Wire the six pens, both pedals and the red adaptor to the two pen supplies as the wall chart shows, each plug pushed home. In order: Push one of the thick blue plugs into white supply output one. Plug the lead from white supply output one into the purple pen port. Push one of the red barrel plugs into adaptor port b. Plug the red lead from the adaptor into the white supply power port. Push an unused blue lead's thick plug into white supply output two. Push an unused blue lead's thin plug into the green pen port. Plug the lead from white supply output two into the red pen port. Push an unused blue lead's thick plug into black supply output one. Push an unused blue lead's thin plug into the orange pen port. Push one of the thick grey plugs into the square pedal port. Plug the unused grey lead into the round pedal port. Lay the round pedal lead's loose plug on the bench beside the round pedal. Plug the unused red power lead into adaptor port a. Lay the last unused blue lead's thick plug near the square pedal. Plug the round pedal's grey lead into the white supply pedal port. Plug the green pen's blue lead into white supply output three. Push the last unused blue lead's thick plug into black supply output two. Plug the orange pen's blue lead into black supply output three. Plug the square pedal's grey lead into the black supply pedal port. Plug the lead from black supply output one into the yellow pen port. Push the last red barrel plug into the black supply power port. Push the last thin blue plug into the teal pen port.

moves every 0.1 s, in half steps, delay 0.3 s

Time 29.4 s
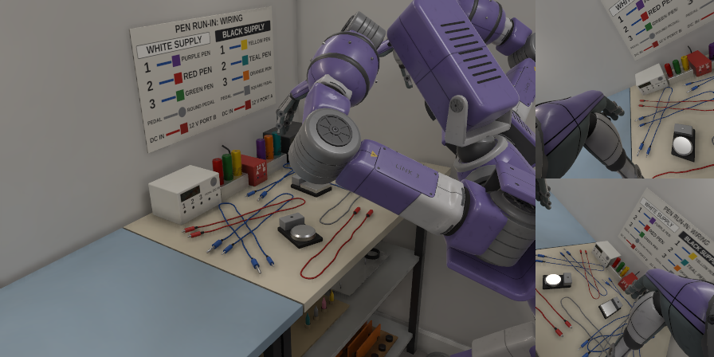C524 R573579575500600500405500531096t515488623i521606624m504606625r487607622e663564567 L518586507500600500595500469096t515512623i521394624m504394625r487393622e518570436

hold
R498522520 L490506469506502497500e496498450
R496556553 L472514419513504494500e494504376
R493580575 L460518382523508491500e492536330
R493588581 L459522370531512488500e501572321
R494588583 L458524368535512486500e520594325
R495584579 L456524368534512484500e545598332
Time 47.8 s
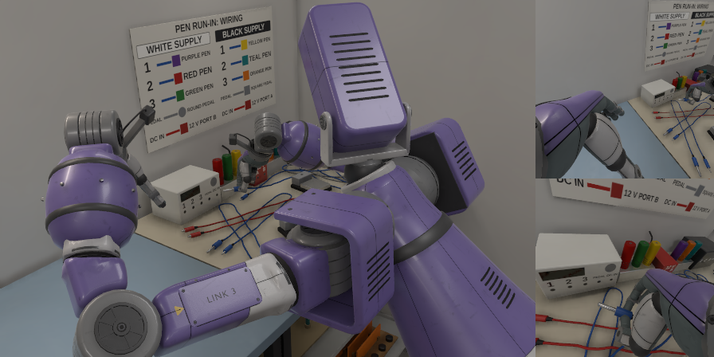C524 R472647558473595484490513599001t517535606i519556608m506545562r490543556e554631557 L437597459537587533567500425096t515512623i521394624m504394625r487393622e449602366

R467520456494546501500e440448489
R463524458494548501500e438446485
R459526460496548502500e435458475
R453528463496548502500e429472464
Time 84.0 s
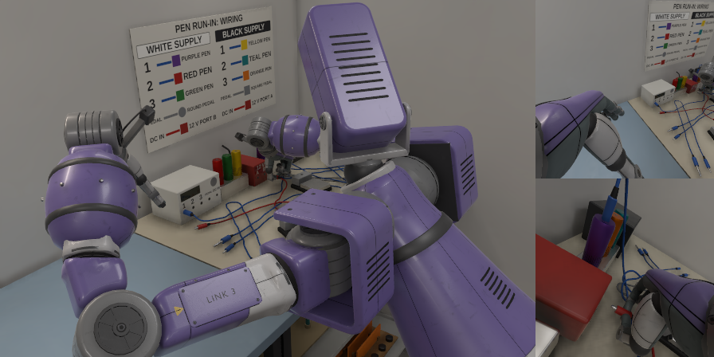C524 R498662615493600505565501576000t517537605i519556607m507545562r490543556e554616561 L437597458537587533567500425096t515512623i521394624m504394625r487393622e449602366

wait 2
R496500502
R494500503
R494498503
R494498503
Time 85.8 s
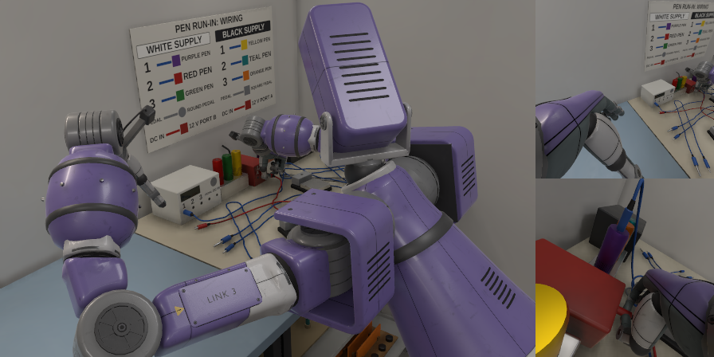C524 R495662617493600506565500576000t517537605i519556607m507545562r490543555e549615560 L438597458537587533567500425096t515512623i521394624m504394625r487393622e449602366

R487500508
R485500508
R483500508
R483502508
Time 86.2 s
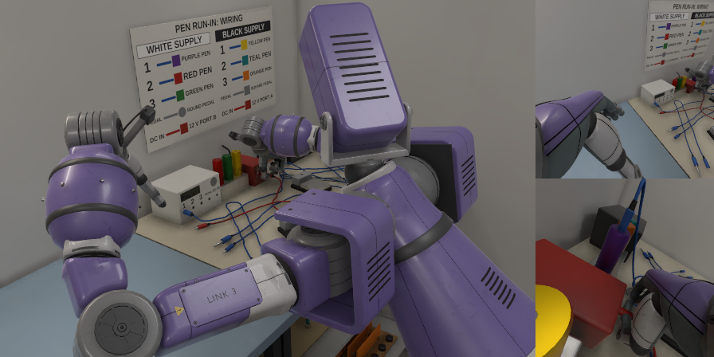C524 R494662618493600506565500576000t516537605i519557607m507545562r490543555e547615559 L438597458537587533567500425096t515512623i521394624m504394625r487393622e449602367

R485500508
Rt505518488i504481486
hold
hold
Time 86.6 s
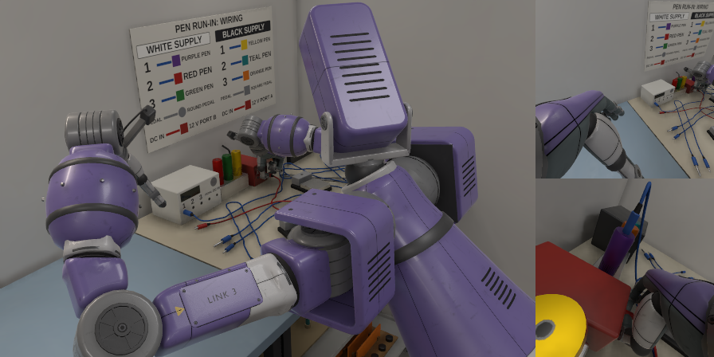C524 R493662619493600506565500576000t515537605i519557607m507545562r490543555e545615558 L438596458537587533567500425096t515512623i521394624m504394625r487393622e449602366

hold
R494500503t503510495i502490494
R500500500t500500501i500499500
R500500500t500499500i500501500
Rt500498500i500501500
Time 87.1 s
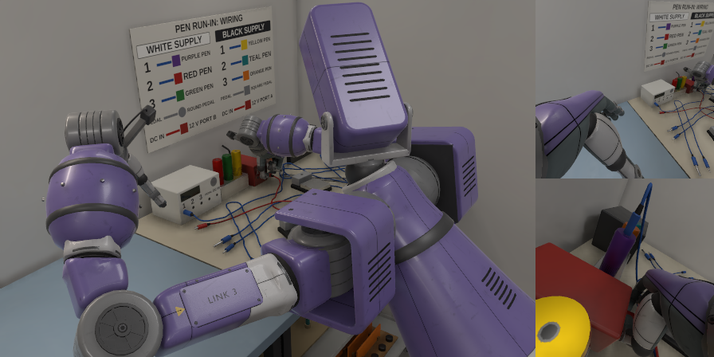C524 R493662619493600506565500576000t514537604i519557607m507545562r490543555e545615558 L438596458537587533567500425096t515512623i521394624m504394625r487393622e449602366

R498500500i500501499
R500496498t500497501i500502499
R498486498t501491501i499510499m500499504r500498504
R500476496t502485501i498516500m500499506r500497506
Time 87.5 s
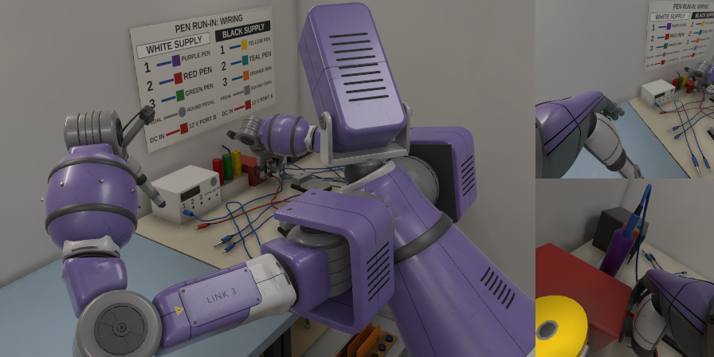C524 R493662619492600506565500576002t514535605i518559608m507545562r490543555e546615559 L437597458537587533567500425096t515512623i521394624m504394625r487393622e449602366

R513462486t501483504i498517501m500501507r500497507
R525450473502498500500t500484510i498516509m500500506r500499506
R523444441508496499500t499486515i498516517m500500505r500500504e557482520
R509446408512494499500t501488514i499509515m500499504r500500503
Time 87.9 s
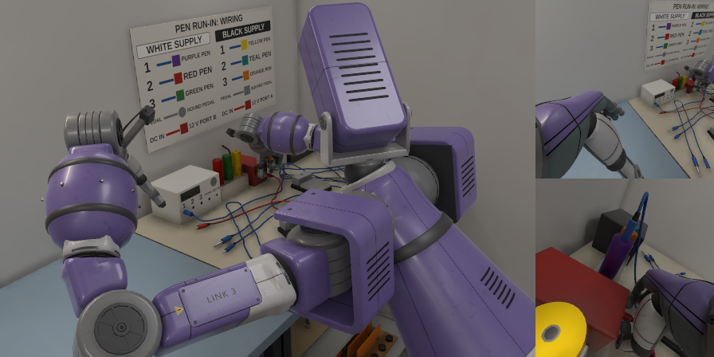C524 R493658618492600506565500576019t515523606i517571607m507544567r490541560e548613559 L437597458537587533567500425096t515512623i521394624m504394625r487393622e449602366

R487460387514492496500e519484506
R464474377514492496500t502497503i501501502r500500501e490454499
R446486380516490496500e459430491
R434490383518490498500i500501500e435426479
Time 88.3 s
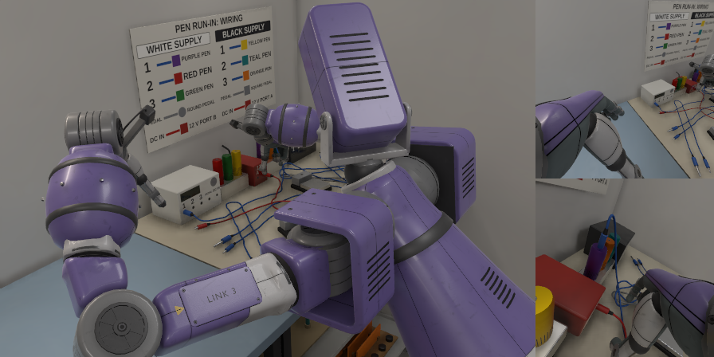C524 R496647604492599513562495578047t515505623i515589625m507544573r490540565e557610562 L438597458537587533567500425096t515512623i521394624m504394625r487393622e449602366

R422492388518490498500t499500500e409436464
R411496394518490498500e393436448
R402498407518490498500e387438431 Le500498498
R398498419518490500500e387444415
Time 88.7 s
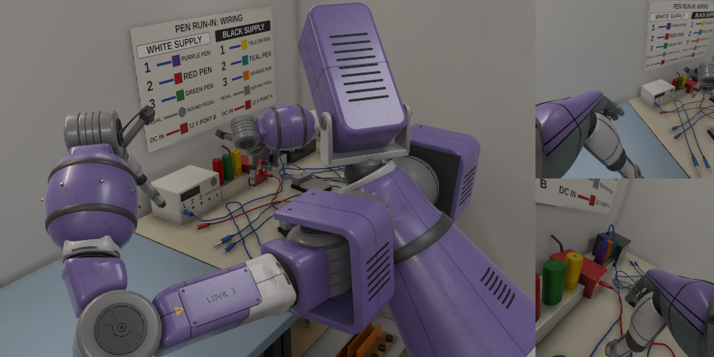C524 R485644580492597525556484581048t516504625i515590625m507543574r490540566e545596558 L437597458537587533567500425096t515512623i521394624m504394625r487393622e449602366

R391502426516490500500e388468404
R394508438514492500500e403502409
R410518456510494501500e423528426
R429526474506496501500e447536442
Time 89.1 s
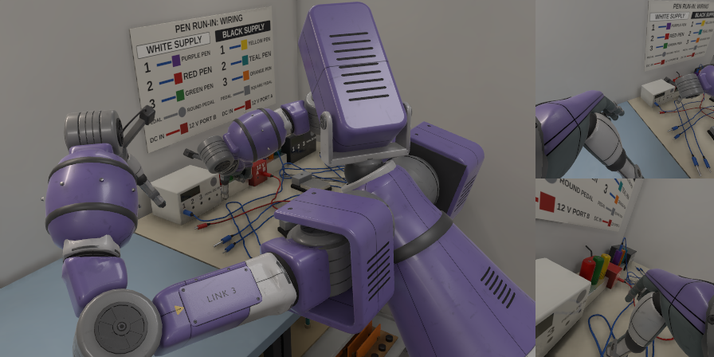C524 R464643562491592537550472582048t515504625i515590625m507543574r490540566e522586541 L437597459537587533567500425096t515512623i521394624m504394625r487393622e449602366

R451530494
R472532505502498500500
R487522508
R496508504
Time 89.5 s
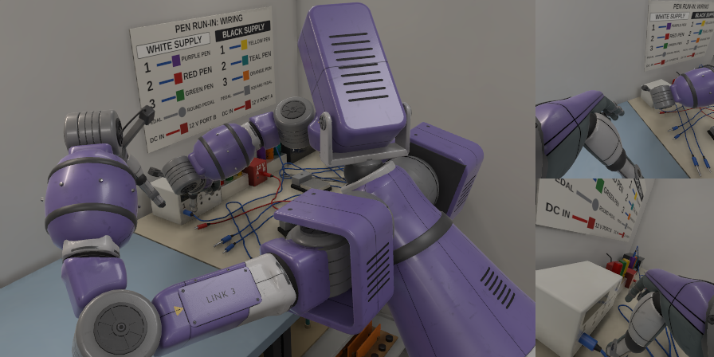C524 R447647554489590543548467581048t515504625i515590625m507543574r490540566e509592528 L437597459537587533567500425096t515512623i521394624m504394625r487393622e449602366

hold
hold
R502516500
R502530502
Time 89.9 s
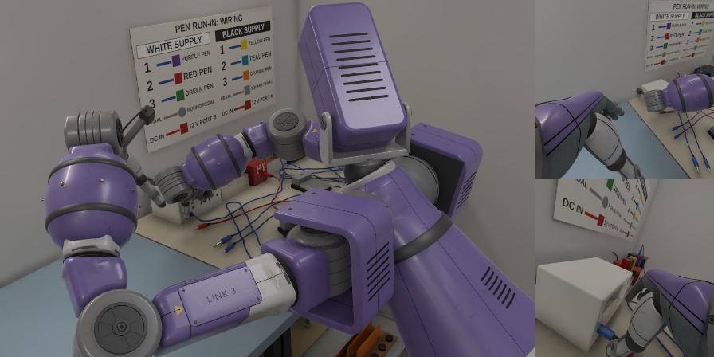C524 R444650555489589544547466581048t515504625i515590625m507543574r490540566e508595527 L437597459537587533567500425096t515512623i521394624m504394625r487393622e449602366

R502534502
R500526500
R500522500e502522504
R502518500e505522507
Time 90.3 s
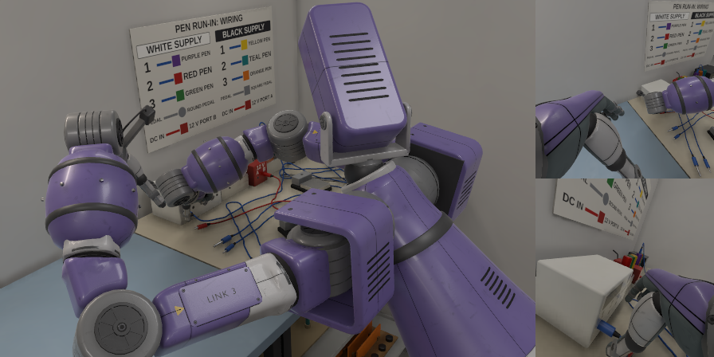C524 R444654555489589543547466582048t515504625i515590625m507543574r490540566e507598527 L437597458537587533567500425096t515512623i521394624m504394625r487393622e449602366

R513510507e510506515
R523504507e519492524
R530502502
R530502495
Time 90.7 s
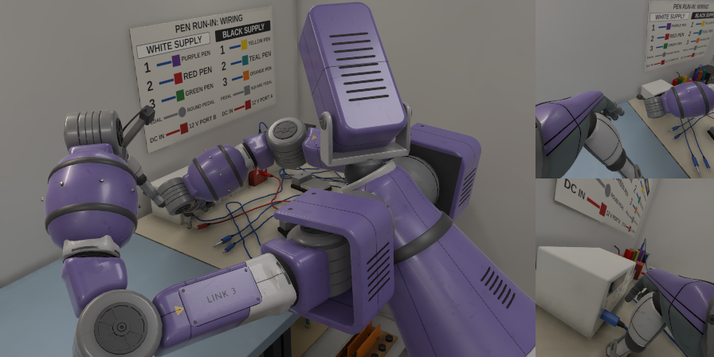C524 R445659555489589543547466582048t516504625i515590625m507543574r490540566e508601528 L437597458537587533567500425096t515512623i521394624m504394625r487393622e449602366

R529500489t498499500
R529500487t498499499
R528500485t497499499
R529502487
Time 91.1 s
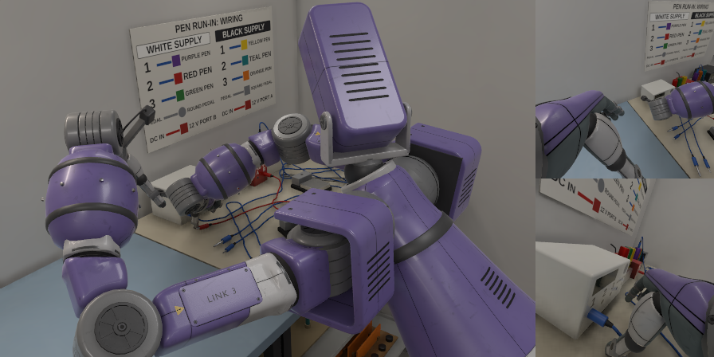C524 R451659555489589543547466582048t517504625i515590625m507543574r490540566e512599533 L437597458537587533567500425096t515512623i521394624m504394625r487393622e449602366

R529502489
R527498489
R515480492
R504462500
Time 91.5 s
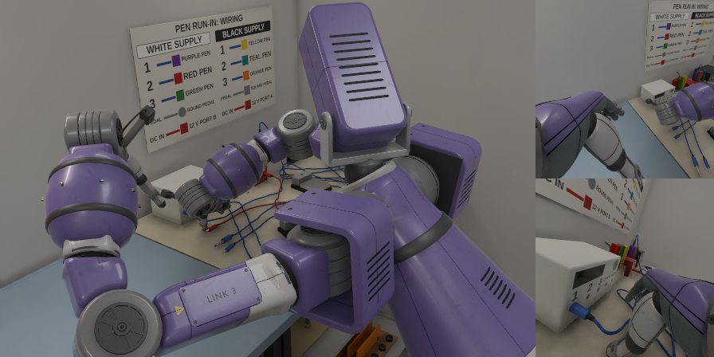C524 R457659552489589543547466582048t515503624i515590625m507543574r490540566e515598537 L437597458537587533567500425096t515512623i521394624m504394625r487393622e449602366

R498468502t501500501e504476500
hold
hold
hold
